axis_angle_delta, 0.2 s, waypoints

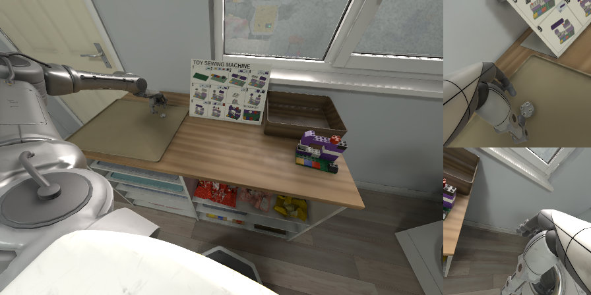R 463 -469 248, 0 0 -100, 97 -26 0, 104, tips 9 -10 133, 25 112 135, 7 113 135, -11 113 131. L 644 644 48, 0 -1 -100, -100 9 0, 25, tips 15 -22 122, 17 -79 123, 6 -47 81, -11 -43 71. Base. Head 24 48. Camera 125 33 534, 61 27 -74, 41 -91 0

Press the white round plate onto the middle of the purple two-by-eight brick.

right position: 0.0 0.0 0.0; thumb: 0.0 0.0 0.0
left position: 0.4 -0.3 -2.6; rotation: 0.59 -0.80 -0.02 0.2; gripper: 2.6; thumb: 0.0 0.0 0.0; index: -0.1 0.0 0.0; middle: 0.0 0.0 0.0; ring: 0.0 -0.1 0.0
